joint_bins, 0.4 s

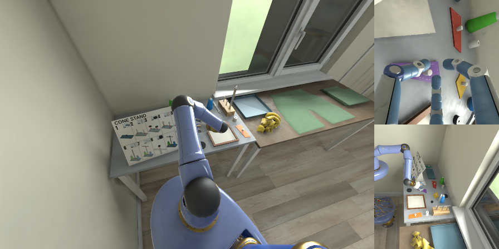R joints -157 -73 134 105 122 83 -84, 479 -347 59, 79 10 -61, 40 -83 39, 25, tips 0 -21 147, 18 10 146, -18 10 146. Torso joints 552. Base. Camera 1 103 823, 52 -40 -76, -62 -79 0

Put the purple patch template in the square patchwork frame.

133 121 131 117 130 125 130 46 128 128 128 128 128 128 128 128 128 128 128 128 128
